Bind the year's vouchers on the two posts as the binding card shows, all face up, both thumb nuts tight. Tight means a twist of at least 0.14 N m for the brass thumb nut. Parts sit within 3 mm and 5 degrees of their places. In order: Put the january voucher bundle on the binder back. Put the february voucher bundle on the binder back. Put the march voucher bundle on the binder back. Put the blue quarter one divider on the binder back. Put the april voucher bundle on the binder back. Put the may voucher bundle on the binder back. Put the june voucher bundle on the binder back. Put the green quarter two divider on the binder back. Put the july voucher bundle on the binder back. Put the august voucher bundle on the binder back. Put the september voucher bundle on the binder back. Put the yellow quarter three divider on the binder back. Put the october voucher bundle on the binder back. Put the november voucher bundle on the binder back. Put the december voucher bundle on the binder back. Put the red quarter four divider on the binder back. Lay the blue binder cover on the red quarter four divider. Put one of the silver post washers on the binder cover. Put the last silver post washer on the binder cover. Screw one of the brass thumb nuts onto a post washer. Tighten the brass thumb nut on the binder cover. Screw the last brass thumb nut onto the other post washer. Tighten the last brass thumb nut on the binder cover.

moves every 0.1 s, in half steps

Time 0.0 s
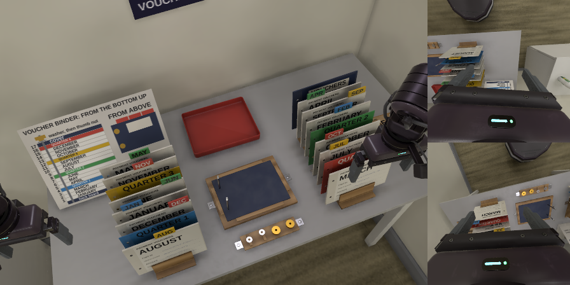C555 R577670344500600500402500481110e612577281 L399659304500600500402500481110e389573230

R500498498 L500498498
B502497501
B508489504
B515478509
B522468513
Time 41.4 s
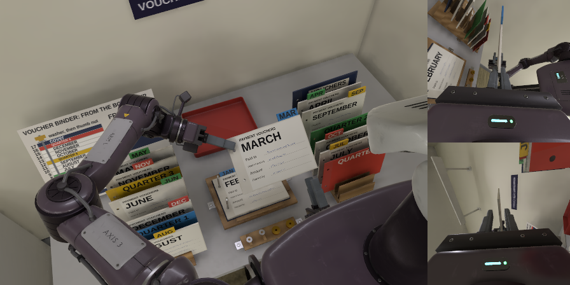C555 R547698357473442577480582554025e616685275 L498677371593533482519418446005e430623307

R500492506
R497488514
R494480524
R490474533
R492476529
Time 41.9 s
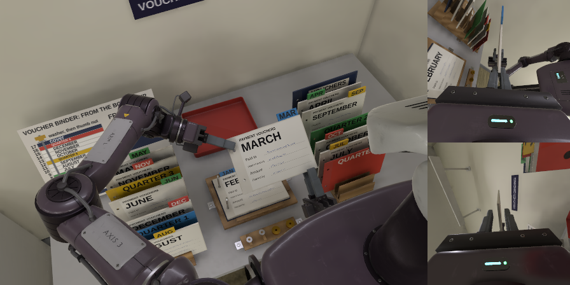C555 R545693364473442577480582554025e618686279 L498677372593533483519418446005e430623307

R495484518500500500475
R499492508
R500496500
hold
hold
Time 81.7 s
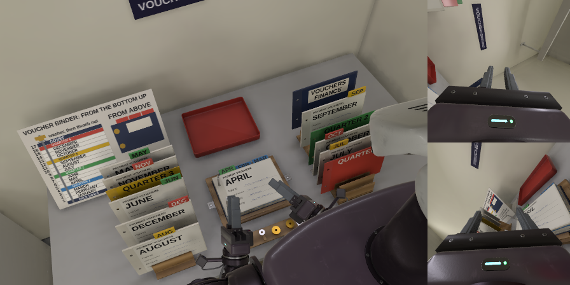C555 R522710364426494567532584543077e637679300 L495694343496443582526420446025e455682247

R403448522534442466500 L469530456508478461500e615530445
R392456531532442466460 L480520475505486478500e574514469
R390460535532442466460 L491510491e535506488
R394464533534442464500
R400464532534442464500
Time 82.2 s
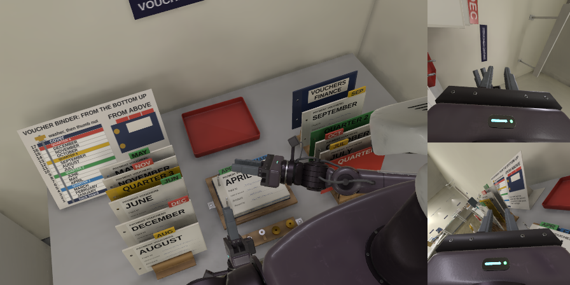C555 R493699372402509519521555581019e633672332 L491698338482443580519418446025e472686239

R406466532532442464500 L500500496
R410466536532442464500
R414468538534442464500
R420470539534442464500
R426474539530446466500
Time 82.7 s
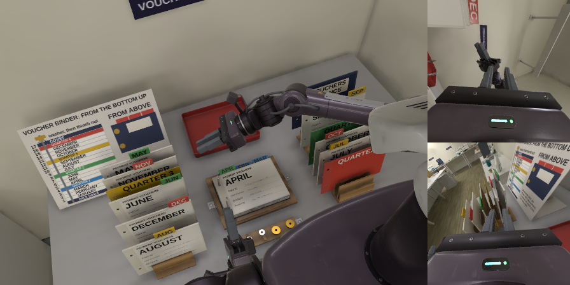C555 R470691383413541475484525595016e602653363 L491698338482443580519418446025e472686239

R432482530526456472500
R447490517521468479500
R466498506511484487500
R484502499504494496500
R496502496
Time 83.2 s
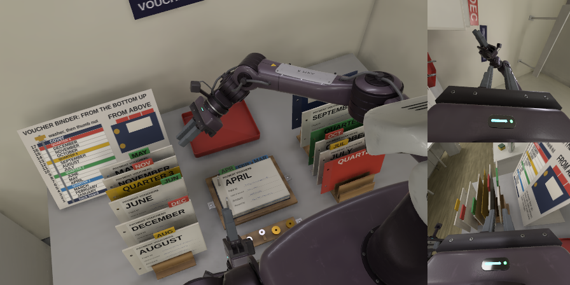C555 R459690386426556463467517593016e573634367 L491698338482443580519418445025e472686238

R502500500502500500500 L504498500
hold
hold
hold
hold
hold
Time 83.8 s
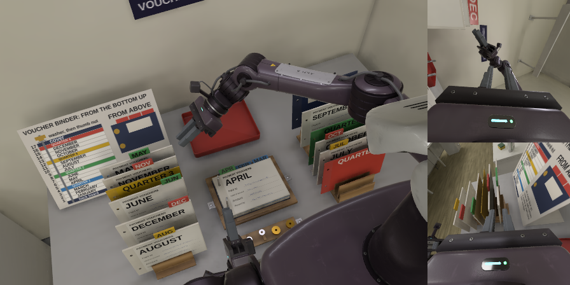C555 R459691387426556464467517593016e572634367 L491698338482443580519418445025e472686238

R504498498
hold
hold
R495504492
R485510489
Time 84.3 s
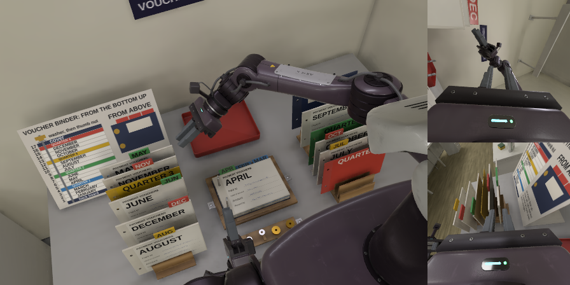C555 R458692386426556464467517593016e572634367 L491698338482443580519418446025e472686238

R473520484
R465526478
R471524480
R481514487500500500484
R494506494
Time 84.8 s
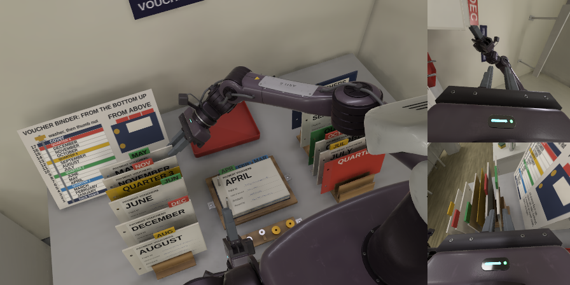C555 R450697382426556463467517593016e562636362 L491698338482443580519418445025e472686238

hold
hold
R504496498
hold
hold
R506490500
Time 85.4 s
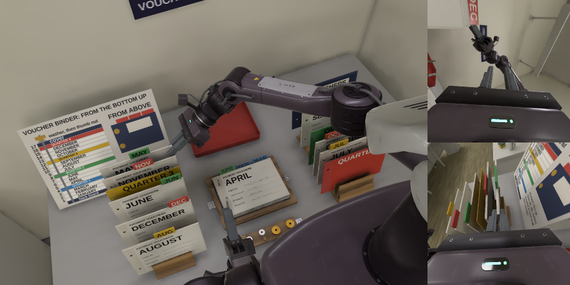C555 R450697382426557463467517593004e562636362 L491698338482443580519418446025e472686238

R510478503
R523462511
R537450520
R566446530
R591450538
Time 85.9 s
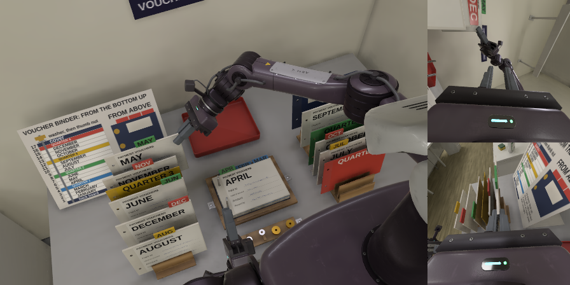C555 R459687387426557464467517593004e572632367 L491698338482443580519418445025e472686238

R611466543
R619478542
R623486542
R623490540498500500500
R616492531494500498500
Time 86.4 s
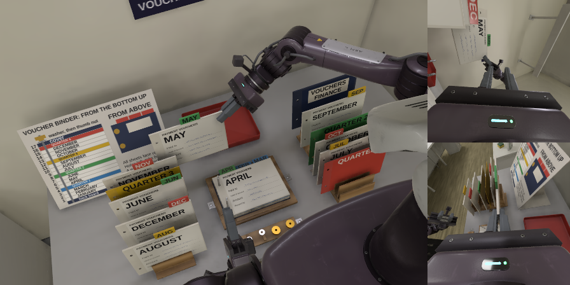C555 R490682399426557464468517593004e598628372 L491698338482443580519418446025e472686238

R605492515486500495500 L502498498
R583492485471500490500 L512498501e514502499
R563492456457500485500 L525500508e530504496
R550490437447500481500 L547500515e546508499
R544488431441500482500 L565500520e556510504
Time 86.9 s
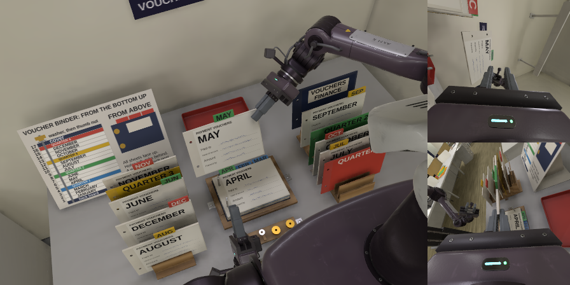C555 R512680394432551448472548583004e608626371 L497698340482442580519418445025e478687238

R542490429441498482500e498498500 L576498523e563510508
R538490435447498481500e504494500 L572498523e561506510
R527490452461500486500e506496500 L553498517e543504511
R516494469477500491500 L533498510
R505498482488500495500 L514500503
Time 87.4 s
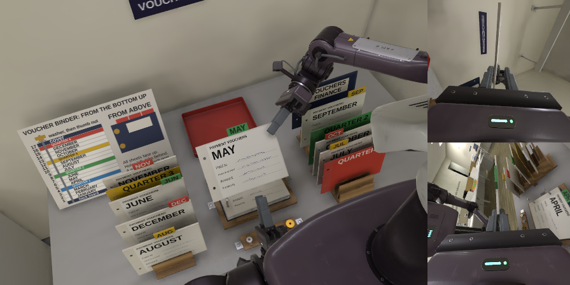C555 R521677380438534430480580556004e611626370 L514698346481442580519418445025e492688240

R499498490 L502500500
hold
hold
hold
hold
hold
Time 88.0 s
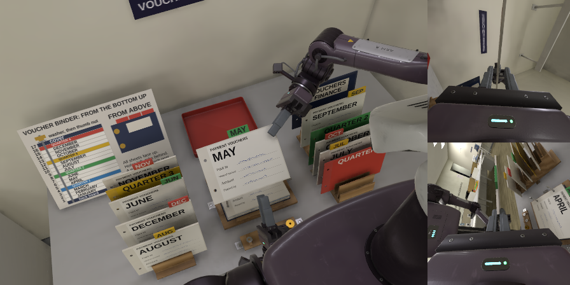C555 R521677379438533429481582555004e611626370 L514698346482443580519418446025e492689240

R496498496 L496500496
hold
hold
hold
L498494504
L497488514
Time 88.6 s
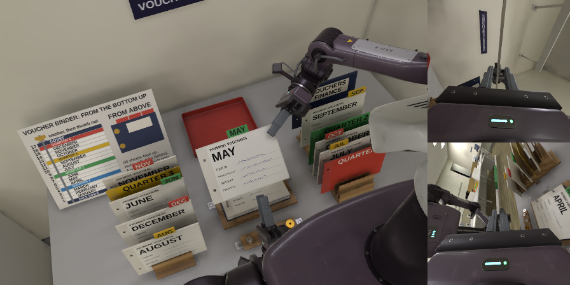C555 R521677379438533429481582555004e611626370 L514698347482443580519418446025e491689240

L494478526
R498498496 L492474533
L492476529
L495484518502500500475
L496492506
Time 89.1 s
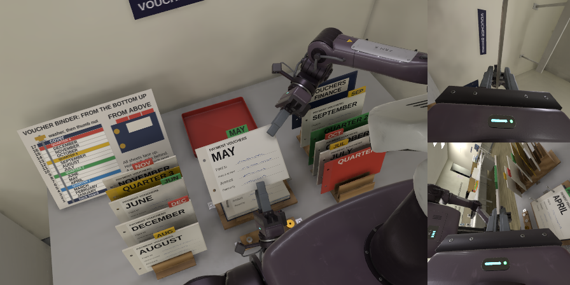C555 R520678379438533429481582555004e611626370 L512692354481442579519419445025e488690245

hold
hold
hold
hold
R500498496498500500514
R500498496500500500512
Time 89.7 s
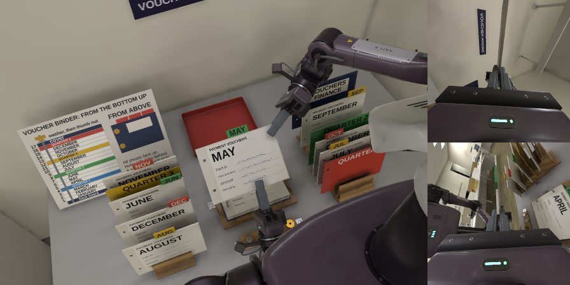C555 R520678379438533429481582555004e611626370 L512692354482442579519419445004e488690245

hold
hold
hold
R504496502
R511492509
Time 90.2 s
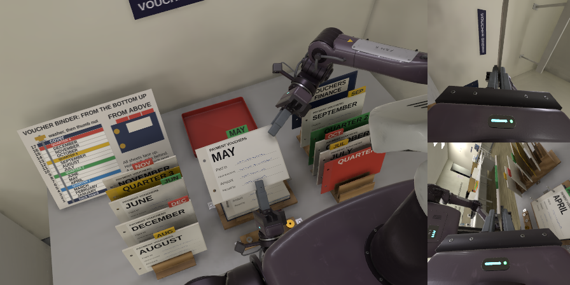C555 R521677380438533429481582555016e611626370 L512692354481442579519419445004e488690245

R519486521502498500500
R526482528508498501500e492456505 L500498498498500498500
R522482527522496501500e506452502 L502508504494500496500
R515490513536494500500 L509522509488500497500
R494510498548492501500 L517540519476500494500
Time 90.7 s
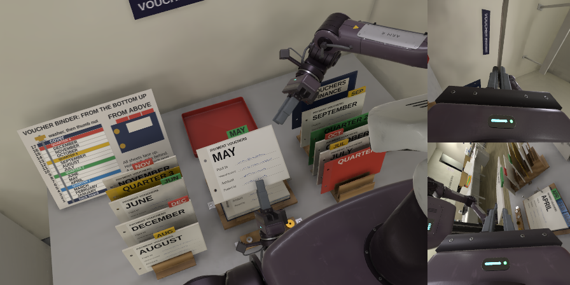C555 R526674386440544433479572566016e613616371 L513695356480447582517415450004e488690245

R473534486554490501500 L524558531465500488500
R450560475556490500500 L528570536459500485500
R436580468554492501500 L528576536455500483500
R430588464554492501500 L526576534457500485500
R430590464554492503500 L524572531461502486500
